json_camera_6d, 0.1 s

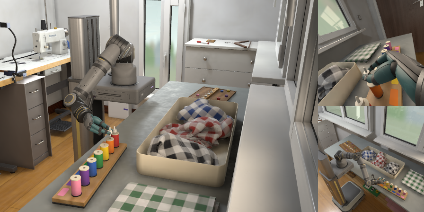R -182 92 1185, 90 43 -3, -19 32 -93, 4, tips 14 28 105, 13 50 105, 6 38 53. Base. Camera 580, 2 -95 -32
{"arm": {"position": [-0.182, 0.092, 1.185], "rotation": [0.388, -0.845, -0.368, -0.187, 0.318, -0.929], "gripper": 0.004, "thumb": [0.014, 0.028, 0.105], "index": [0.013, 0.050, 0.105], "middle": [0.006, 0.038, 0.053]}, "base": [0.000, 0.000, 0.000]}

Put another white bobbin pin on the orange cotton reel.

{"arm": {"position": [-0.183, 0.096, 1.186], "rotation": [0.388, -0.844, -0.369, -0.191, 0.318, -0.929], "gripper": 0.000, "thumb": [0.015, 0.044, 0.099], "index": [0.016, 0.035, 0.100], "middle": [0.006, 0.038, 0.053]}, "base": [0.000, 0.000, 0.000]}
